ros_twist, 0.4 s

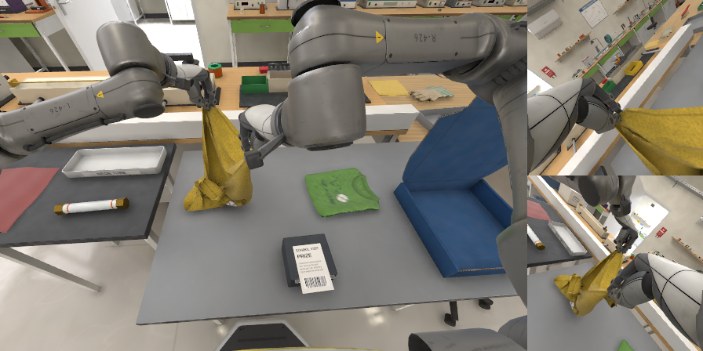R 459 1 320, 19 10 -98, 87 45 22, 0, tips 19 53 132, 25 62 136, 5 56 134, -11 53 131. L 660 127 315, 19 -9 -98, -89 41 -21, 0, tips 19 -54 131, 27 -63 137, 7 -59 135, -11 -54 131. Base. Head -3 49. Camera 134 -3 624, 66 -3 -75, -5 -100 0

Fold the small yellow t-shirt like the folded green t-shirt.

right_twist: {linear: {x: -0.003, y: 0.060, z: 0.098}, angular: {x: 0.03, y: -0.07, z: 0.08}}
right_gripper: {position: 0.000}
right_thumb: {thumb_x: 0.000, thumb_y: 0.000, thumb_z: 0.000}
right_index: {index_x: 0.000, index_y: 0.000, index_z: 0.000}
right_middle: {middle_x: 0.000, middle_y: 0.000, middle_z: 0.000}
right_ring: {ring_x: 0.000, ring_y: 0.000, ring_z: 0.000}
left_twist: {linear: {x: -0.001, y: 0.069, z: 0.116}, angular: {x: -0.05, y: -0.08, z: 0.00}}
left_gripper: {position: 0.000}
left_thumb: {thumb_x: 0.000, thumb_y: 0.000, thumb_z: 0.000}
left_index: {index_x: 0.000, index_y: 0.000, index_z: 0.000}
left_middle: {middle_x: 0.000, middle_y: 0.003, middle_z: -0.001}
left_ring: {ring_x: 0.002, ring_y: 0.003, ring_z: 0.000}
cmd_vel: {linear: {x: 0.000, y: 0.000}, angular: {z: 0.000}}
head: {pan: 0.00, tilt: 0.00}
